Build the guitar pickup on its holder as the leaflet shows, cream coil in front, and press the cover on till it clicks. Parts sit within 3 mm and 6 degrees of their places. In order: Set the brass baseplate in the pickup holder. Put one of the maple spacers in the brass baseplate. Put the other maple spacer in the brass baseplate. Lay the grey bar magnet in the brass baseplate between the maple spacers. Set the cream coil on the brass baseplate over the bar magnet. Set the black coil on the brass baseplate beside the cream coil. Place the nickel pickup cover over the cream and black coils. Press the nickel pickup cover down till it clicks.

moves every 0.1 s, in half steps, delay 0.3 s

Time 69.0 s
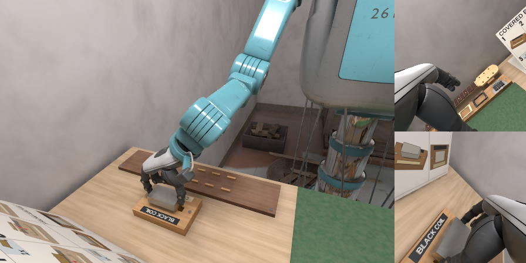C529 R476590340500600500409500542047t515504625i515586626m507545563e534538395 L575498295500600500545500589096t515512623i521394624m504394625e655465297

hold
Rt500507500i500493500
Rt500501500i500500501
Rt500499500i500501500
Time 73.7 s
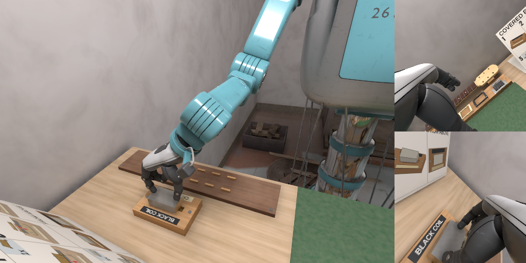C529 R476587340500600499409500542030t515516624i516578625m507543574e533538395 L575498295500600500545500589096t515512623i521394624m504394625e655465297

Rt499499500i499500500
Ri499499499
hold
Rt499500500
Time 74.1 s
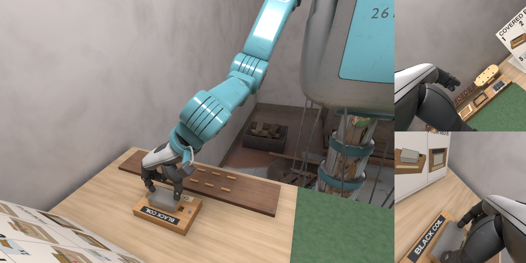C529 R477586340500600500409500542033t517514625i516581626m507543574e533538395 L575498295500600500545500589096t515512623i521394624m504394625e655465297

hold
Rt499494500i500505500
Rt500489500i500511500
Rt500486500i500514500
hold
Ri500504500
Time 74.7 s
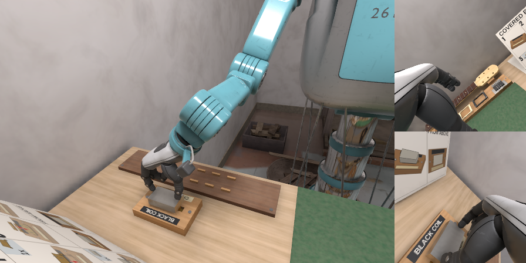C529 R477586340500600500409500542037t515511625i515583625m507543574e533538395 L575498295500600500545500589096t515512623i521394624m504394625e655465297

hold
R500506500
R500514500
R500520500
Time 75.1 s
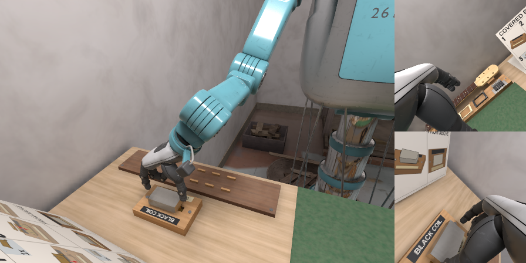C529 R477586340500600500409500542055t515499625i515595625m507543574e533538395 L575498295500600500545500589096t515512623i521394624m504394625e655465297

R500522500
R500516500
hold
R500502500
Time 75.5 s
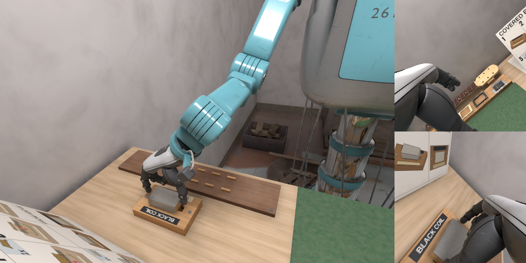C529 R476590340500600500409500542055t515499625i515595625m507543574e533538395 L575498295500600500545500589096t515512623i521394624m504394625e655465297

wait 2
Rt500504500i500495500
hold
Rt500504500i500496500
Rt500504500i500496500
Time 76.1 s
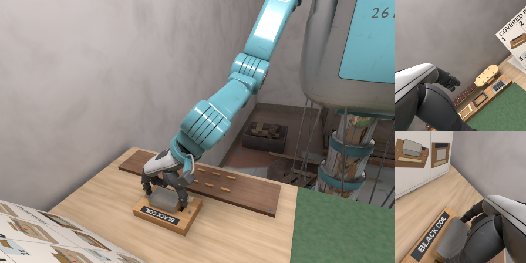C529 R476591340500600500409500542053t515500625i515593626m507543574e533538395 L575498295500600500545500589096t515512623i521394624m504394625e655465297

Rt500501500i500496500
Rt500499500i501500500
Rt500504500i501496500m500500499
Rt500509500i500492500m500500497
Rt500513500i500488500
Rm500500497
R500498500t501513500i501487500m500500497
R500496500m500500497
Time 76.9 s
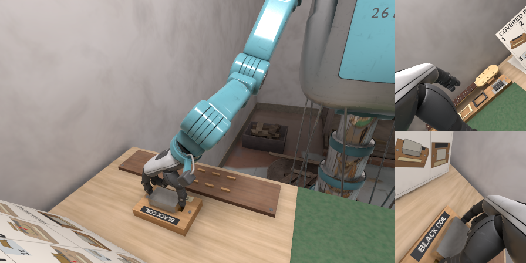C529 R477591340500600500409500542046t515504624i515587625m507543572e533538395 L575498295500600500545500589096t515512623i521394624m504394625e655465297

R500494500m500500497
R500492500m500500497
hold
Rm500500497
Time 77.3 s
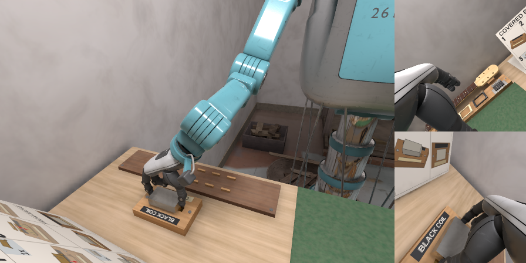C529 R477591340500600500409500542046t516504624i515587625m507543569e533538395 L575498295500600500545500589096t515512623i521394624m504394625e655465297

hold
hold
R500502500m500501498
R500504500
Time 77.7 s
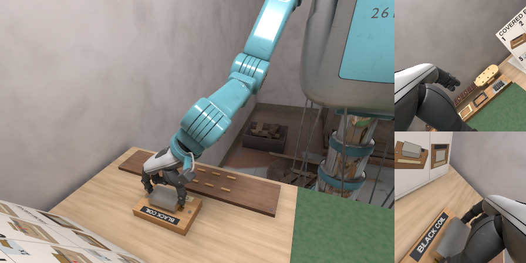C529 R477590340500600500409500542046t516504624i515587625m507543565e533538395 L575498295500600500545500589096t515512623i521394624m504394625e655465297

R501506498
R501504498
R500502500
hold
hold
